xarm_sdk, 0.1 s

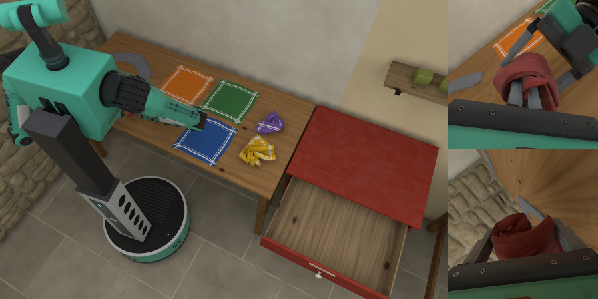R 430 98 892, 35 88 -32, -48 -12 -87, 94. L 405 114 920, 81 -46 -36, -58 -58 -57, 5. Base. Camera -537 -849 2385, 48 20 -85, 34 -94 -4
right.set_servo_cartesian([429.6, 98.3, 892.1, -110.1, 22.7, -29.7])
right.set_gripper_position(727)
left.set_servo_cartesian([405.2, 114.5, 920.4, -122.1, -47.7, -94.8])
left.set_gripper_position(35)
base.move(0.0, 0.0, 0.0)

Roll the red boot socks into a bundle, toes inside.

right.set_servo_cartesian([436.0, 108.1, 889.1, -110.2, 22.7, -29.8])
left.set_servo_cartesian([405.1, 114.7, 920.5, -122.2, -47.8, -94.7])
left.set_gripper_position(0)
